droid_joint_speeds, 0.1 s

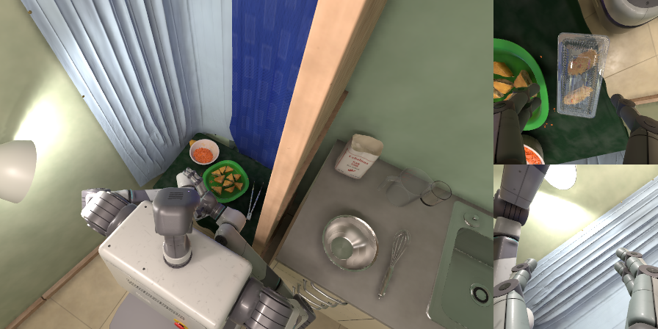R joints 23 24 -68 135 53 -15 2, 306 202 585, 6 98 20, 51 -20 84, 118, tips 0 -68 146, 12 67 146, -12 67 146. L joints 14 43 -49 98 29 -62 14, 429 285 94, 10 -5 -99, -85 51 -11, 106, tips 0 62 145, 12 -61 147, -12 -61 147. Torso joints 195. Camera 3 -191 1605, 43 20 -88, 50 -87 5

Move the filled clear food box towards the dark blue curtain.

[0.00, 0.00, 0.00, 0.00, 0.00, 0.00, 0.00, 0.11, 0.000, 0.036, -0.006, 0.000, -0.068, -0.001, 0.000, -0.063, 0.001, 0.05, -0.16, -0.09, -0.32, -0.03, 0.18, -0.15, 0.16, 0.000, 0.000, 0.000, 0.000, 0.000, 0.000, 0.000, 0.000, 0.000, 0.000]
